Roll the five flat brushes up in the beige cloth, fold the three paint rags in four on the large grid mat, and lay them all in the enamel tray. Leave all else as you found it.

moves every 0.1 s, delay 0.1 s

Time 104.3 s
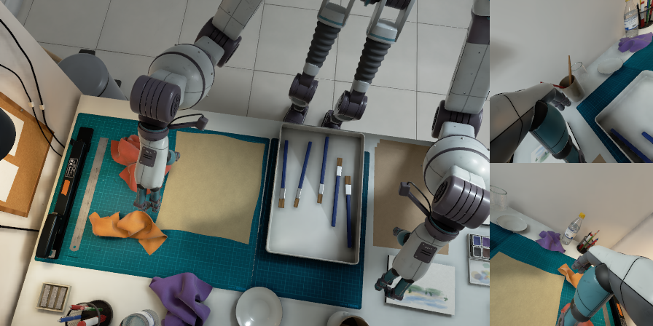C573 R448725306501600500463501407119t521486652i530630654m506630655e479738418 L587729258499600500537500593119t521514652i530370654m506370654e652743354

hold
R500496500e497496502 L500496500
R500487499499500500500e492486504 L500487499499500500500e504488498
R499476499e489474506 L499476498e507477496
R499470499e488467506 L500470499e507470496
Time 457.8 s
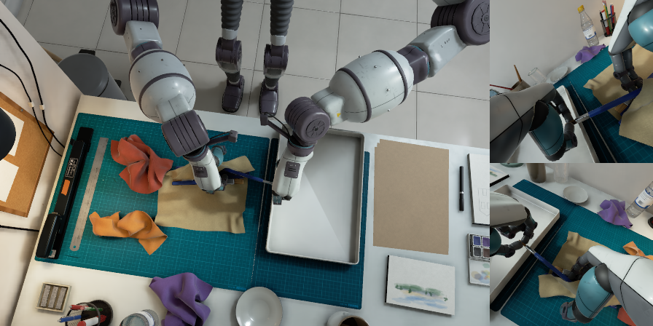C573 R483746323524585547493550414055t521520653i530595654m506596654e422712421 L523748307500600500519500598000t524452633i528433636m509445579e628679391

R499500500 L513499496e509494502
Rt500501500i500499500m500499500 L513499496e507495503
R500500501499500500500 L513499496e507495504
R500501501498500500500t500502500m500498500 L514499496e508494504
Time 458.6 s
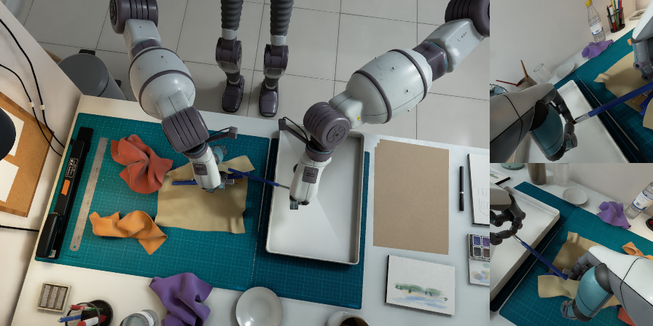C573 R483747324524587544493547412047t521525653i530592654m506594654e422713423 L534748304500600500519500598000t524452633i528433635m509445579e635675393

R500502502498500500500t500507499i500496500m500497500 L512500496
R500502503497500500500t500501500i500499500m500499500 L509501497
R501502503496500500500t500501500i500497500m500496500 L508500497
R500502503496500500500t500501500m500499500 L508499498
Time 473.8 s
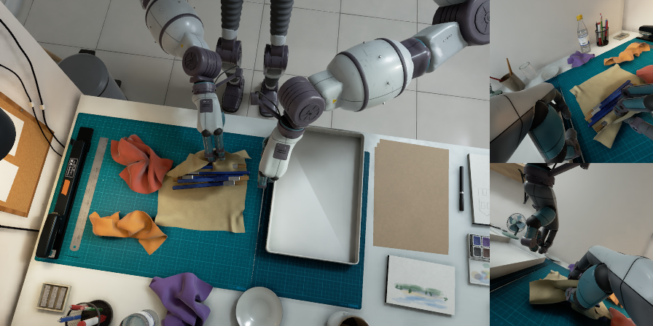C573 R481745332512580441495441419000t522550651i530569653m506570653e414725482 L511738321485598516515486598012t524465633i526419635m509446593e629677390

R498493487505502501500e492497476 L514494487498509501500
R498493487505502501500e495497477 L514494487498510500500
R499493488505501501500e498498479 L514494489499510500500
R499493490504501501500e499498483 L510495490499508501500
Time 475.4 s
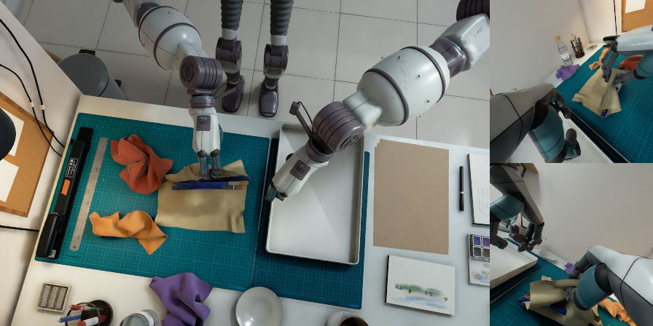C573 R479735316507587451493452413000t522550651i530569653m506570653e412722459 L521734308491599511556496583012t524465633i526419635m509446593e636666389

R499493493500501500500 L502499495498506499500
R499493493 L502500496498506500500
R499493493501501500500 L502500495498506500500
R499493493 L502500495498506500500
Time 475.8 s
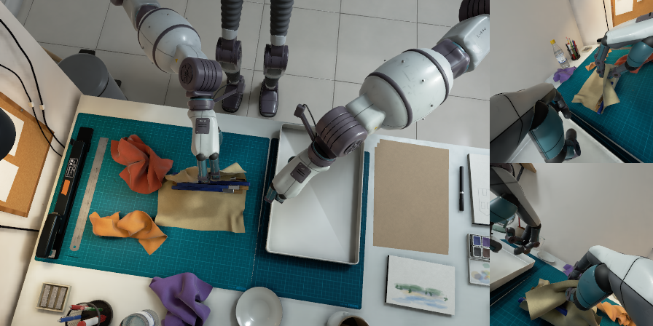C573 R478732314506587452492452413000t522550651i530569653m506570653e412722456 L522734306493599508563498578012t524465633i526419635m509446593e637664387

R499493493 L502500495498506500500
hold
hold
hold
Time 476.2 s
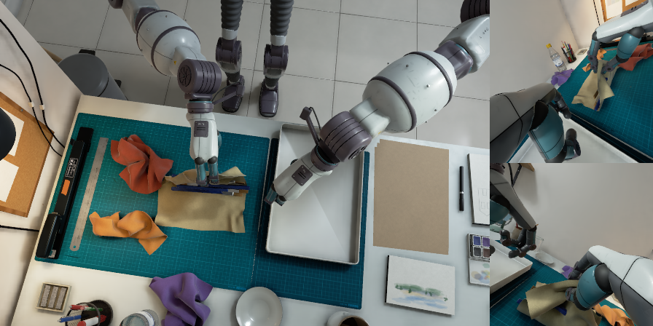C573 R478730311506588452491453412000t522550651i530569653m506570653e412721453 L523734305494600506568500573012t524465633i526419635m509446593e637663387

hold
hold
hold
hold
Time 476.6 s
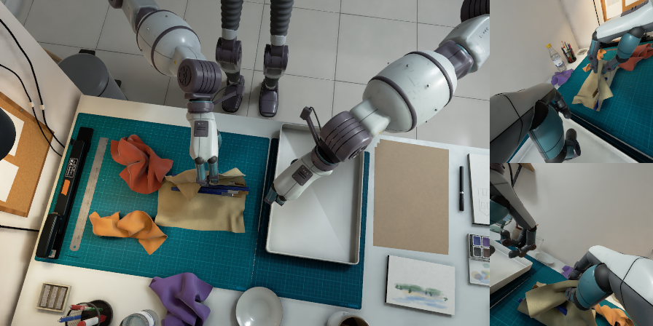C573 R478730311506588452491453412000t522550651i530569653m506570653e412721453 L523734305494600506568500573012t524465633i526419635m509446593e637663387

hold
hold
hold
hold
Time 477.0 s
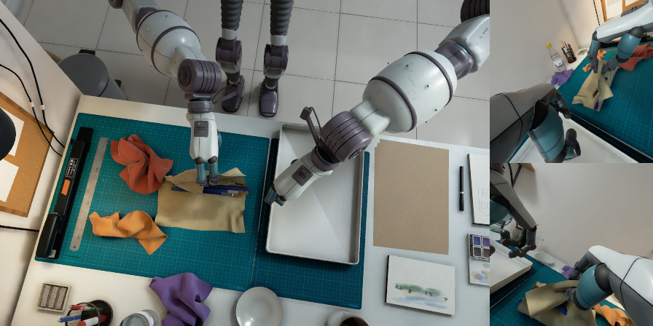C573 R478730311506588452491453412000t522550651i530569653m506570653e412721453 L523734305494600506568500573012t524465633i526419635m509446593e637663387

hold
hold
hold
hold
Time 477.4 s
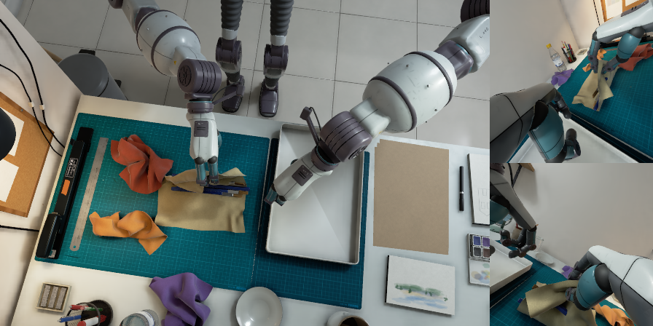C573 R478730311506588452491453412000t522550651i530569653m506570653e412721453 L523734305494600506568500573012t524465633i526419635m509446593e637663387

hold
hold
hold
hold
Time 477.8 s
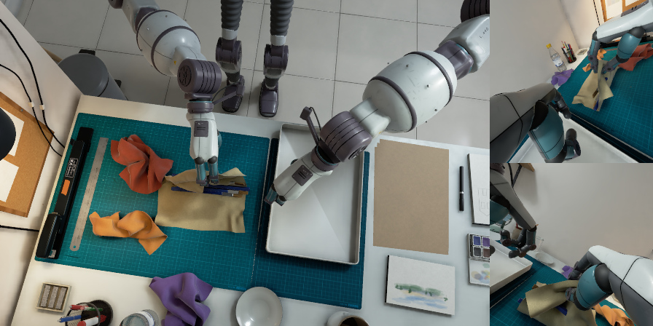C573 R478730311506588452491453412000t522550651i530569653m506570653e412721453 L523734305494600506568500573012t524465633i526419635m509446593e637663387

hold
hold
hold
hold
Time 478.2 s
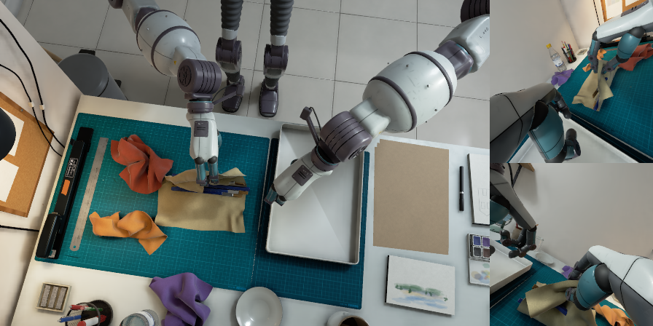C573 R478730311506588452491453412000t522550651i530569653m506570653e412721453 L523734305494600506568500573012t524465633i526419635m509446593e637663387

R500497497 L500499496499502500500
R500493494e497496490 L500499493499503501500
R499491491e497495488 L500499491500503501500
R499493492 L500500491500503501500
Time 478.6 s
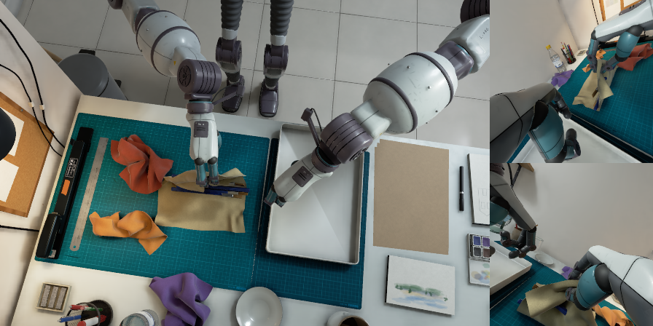C573 R478729310506588452491453412000t522550651i530569653m506570653e412721452 L523734304494600505570500572012t524465633i526419635m509446593e636663386

R499493492 L500499491499503501500
R499492493 L500499492499503501500
R499491493 L500498492499503501500
R499492492 L499499492
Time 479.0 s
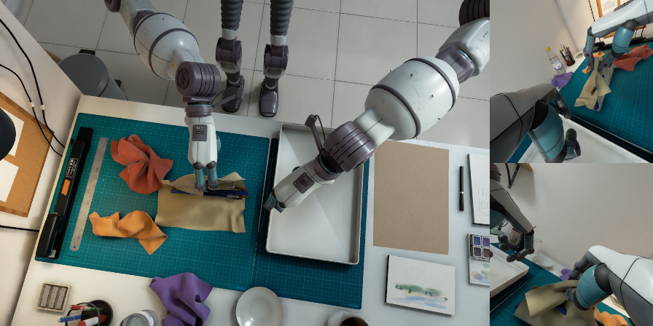C573 R478726307506588452491453412000t522550651i530569653m506570653e412720448 L523733300492600505573502569012t524465633i526419635m509446593e635663385

R499493492 L499499491499502501500
R499493492 L500499491499503501500
R500492493 L501498491499503501500
R500491492 L500498491499503501500
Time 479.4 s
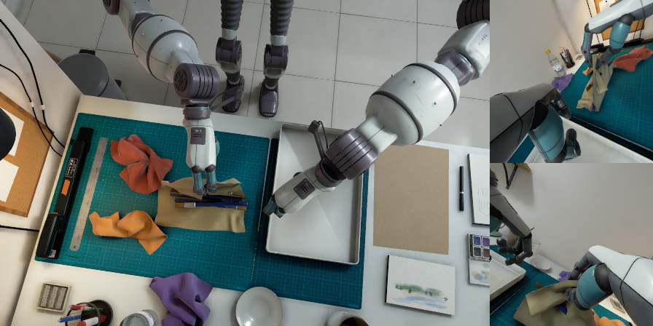C573 R477722304506588452491453412000t522550651i530569653m506570653e412719444 L523733296491600504576504565012t524465633i526419635m509446593e633663384

R499492492 L500499491499503501500
R499493492 L500499491499503501500
R499493493 L500499491500503501500
R499491493 L500499492500503501500
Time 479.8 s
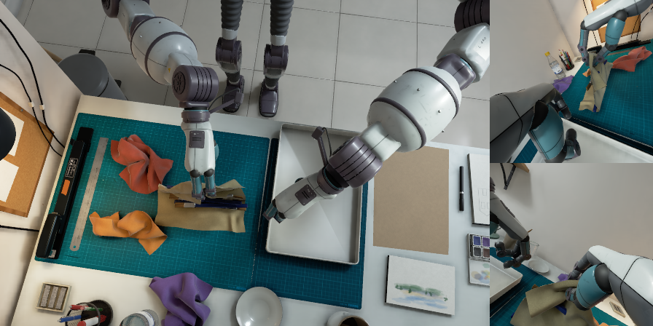C573 R477719300506588452491453412000t522550651i530569653m506570653e412718441 L523732292490599503578506562012t524465633i526419635m509446593e632663382

R499491493 L500499492499503500500
R499492492 L500500492499502500500
R499493492 L500499491499502501500e496498495
R499492492 L500499491499503501500
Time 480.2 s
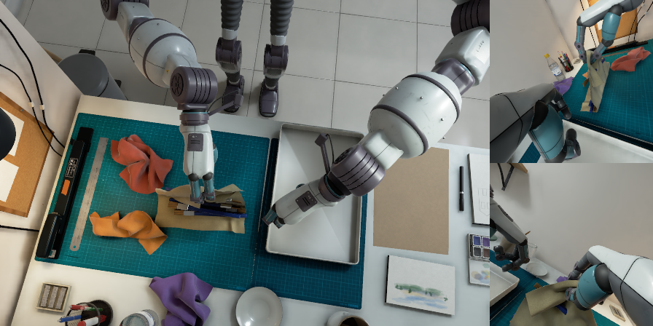C573 R477716297506588452491453412000t522550651i530569653m506570653e413716437 L523732289489599503581507559012t524465633i526419635m509446593e630663381

R500492493 L500498491499503501500
R500492493 L500499492499503501500
L500500495
hold
